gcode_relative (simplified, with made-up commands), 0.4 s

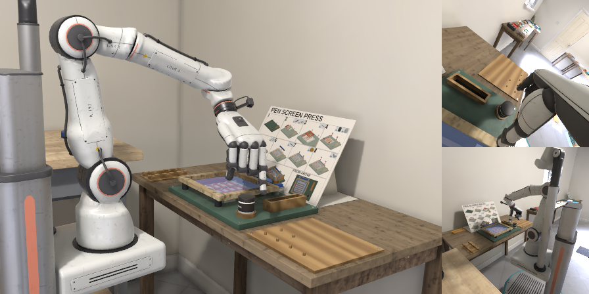R 389 -191 107, -1 0 -100, -13 -99 0, 94, tips 21 -14 176, 21 142 178, 9 62 106, -14 57 94, -31 56 84. Base. Camera -494 -1095 455, 64 74 -20, 76 -65 3

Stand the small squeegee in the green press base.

G91 G1 X12.0 Y83.2 Z2.9 A-0.1 B-2.0 C0.4 S94.5
